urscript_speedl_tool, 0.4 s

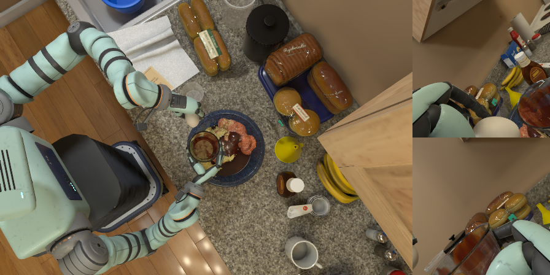R 0 952 96, -19 0 98, 98 1 19, 76, tips 13 -10 103, 17 82 106, 4 76 105. L -25 873 173, 28 95 -10, -96 29 2, 27, tips 12 -4 104, 19 -53 106, 5 -33 54. Camera 1144, 0 99 13, 100 0 0

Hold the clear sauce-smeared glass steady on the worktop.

speedl(in_tool([-0.002, -0.023, 0.055, 0.07, 0.00, -0.02]), a=5) # right
rq_move(60) # right
set_thumb([0.000, 0.000, 0.000]) # right
set_index([0.000, 0.000, 0.000]) # right
set_middle([0.000, 0.000, 0.000]) # right
speedl(in_tool([0.120, -0.044, 0.030, -0.13, -0.12, 0.36]), a=5) # left
rq_move(218) # left
set_thumb([0.000, 0.000, 0.000]) # left
set_index([0.000, 0.000, 0.000]) # left
set_middle([0.000, 0.000, 0.000]) # left
